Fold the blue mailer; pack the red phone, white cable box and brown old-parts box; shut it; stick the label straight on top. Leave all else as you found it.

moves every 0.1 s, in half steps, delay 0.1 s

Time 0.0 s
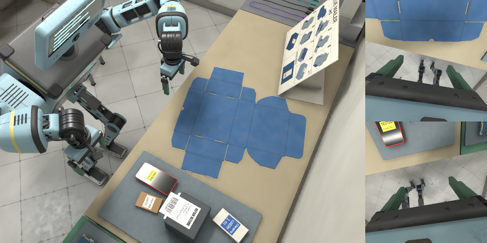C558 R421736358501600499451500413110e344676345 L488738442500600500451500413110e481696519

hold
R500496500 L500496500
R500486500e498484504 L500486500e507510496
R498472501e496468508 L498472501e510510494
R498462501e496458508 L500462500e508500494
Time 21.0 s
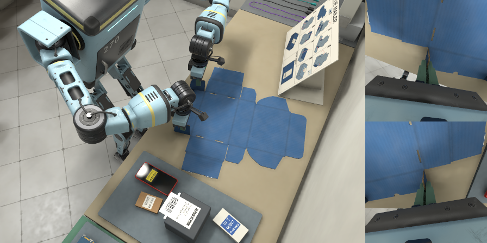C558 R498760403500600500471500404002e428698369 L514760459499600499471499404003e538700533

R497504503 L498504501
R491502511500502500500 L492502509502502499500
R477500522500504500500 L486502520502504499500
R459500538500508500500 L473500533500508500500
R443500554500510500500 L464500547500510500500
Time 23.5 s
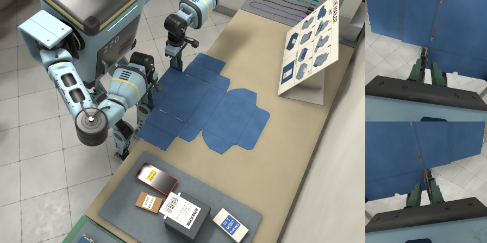C558 R462760438500600500449500414032e427703370 L490760489499600500449500414032e539700549

R585494446503500500500 L589494451498500501500
R584496444506500498503 L590498455496500501503
R578496437506500495500e495488494 L592498464494500502500
R571496429505500493500e491488492 L596496474493500504500e500488518
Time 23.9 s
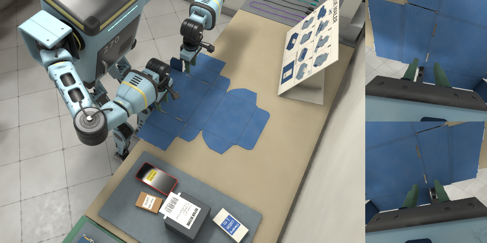C558 R478759428500600502449502414040e427701369 L508759479499600499449498414040e539699551

R565498422505500496500e488494492 L601496483493500504500
R558498414505500496505e486496493 L604498490494500502505
R553500405506500495500e486498493 L607502499494500502500
R546498409506500495500 L599500502494500502500
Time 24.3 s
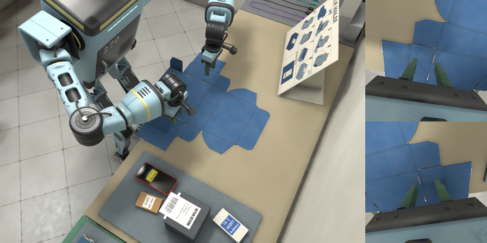C558 R493758411503600506449507414045e425700368 L530758475496600494449493414045e539697555

R526500444 L562500505496500501500
R509500482 L523498502
R500500500
L497500500
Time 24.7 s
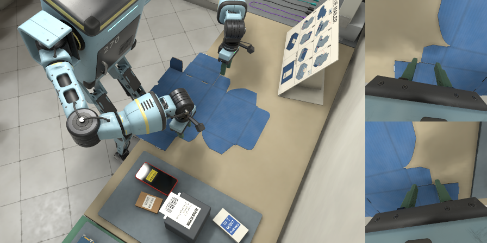C558 R499758398505599509449511415045e424700367 L544758476494599491449489415045e539697557

R500508500 L499508498
R503542503498502501500 L498542494502500499500
R502574506497502503500 L496574493503500497500
R502562506 L496562495
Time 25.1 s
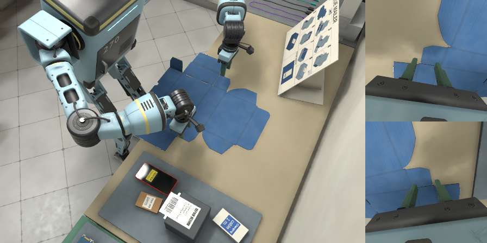C558 R499761398505599509449510415045e424701367 L544761475495600492449490415045e539698556

R503528503 L497530497
R501510502 L499510498
R498510501 L500510500
R500508500 L500508500
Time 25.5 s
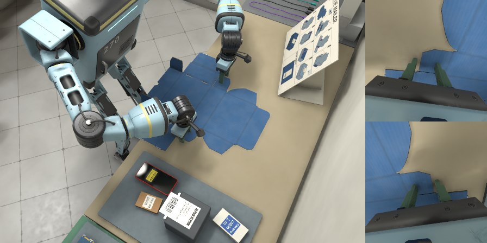C558 R500770399504600508448509415045e425706369 L543770474496600492449491414045e538702555

hold
hold
R504504507 L496506493
R509502513 L491504487
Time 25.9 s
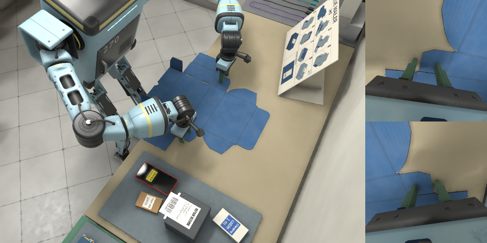C558 R500770399505600507448508415045e425706369 L543770474496600493449492414045e538703554

R509502516 L491502484
R506500510 L491502487
R504494507503498497500 L495496491497500503500
R504486507505498496500e497490497 L494486492495500504500
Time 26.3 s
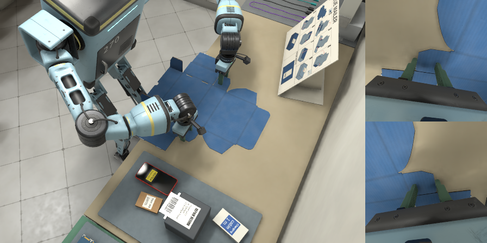C558 R501770401504600506448508415046e427706370 L542770472496600494449493414046e539703552

R505474509e499484496 L494474490
R508466512e503482497 L492466488e504480499
R509464516504500499500 L490462485
R512460521 L488460479
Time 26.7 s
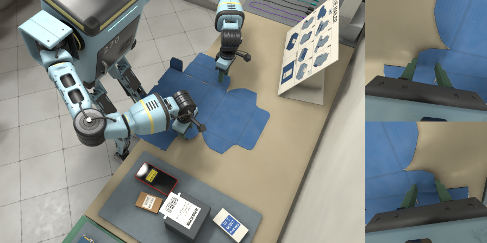C558 R501765401505600507449509415046e427703369 L542765472495600493450491414046e539701553

R514466525 L485468476
R517472530 L483474470494502502500
R528480545509500495500 L471480454490502506500
R539486564515500490500 L460486434482502510500
